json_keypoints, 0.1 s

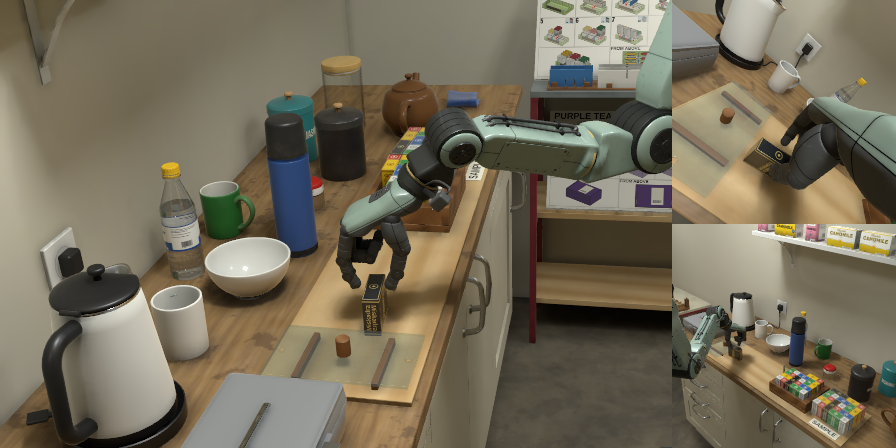R 669 197 88, 4 -1 -100, 99 -12 4, 21, tips 20 28 148, 20 84 150, 8 52 90, -13 49 80. Camera 599 1454 776, 9 -90 -42, -99 -5 -9
{"arm": {"points": [664.3, 198.3, 207.5, 648.8, 199.8, 86.8, 689.1, 194.8, 88.4], "thumb": [19.7, 28.2, 148.4], "index": [20.2, 83.8, 149.8], "middle": [7.9, 52.2, 89.6], "ring": [-13.4, 48.6, 79.9]}}

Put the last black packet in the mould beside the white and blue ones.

{"arm": {"points": [663.6, 197.7, 199.9, 651.1, 199.1, 79.2, 685.9, 194.8, 80.7], "thumb": [19.7, 32.2, 148.4], "index": [20.2, 79.8, 149.8], "middle": [7.8, 52.3, 89.3], "ring": [-13.4, 48.5, 79.5]}}
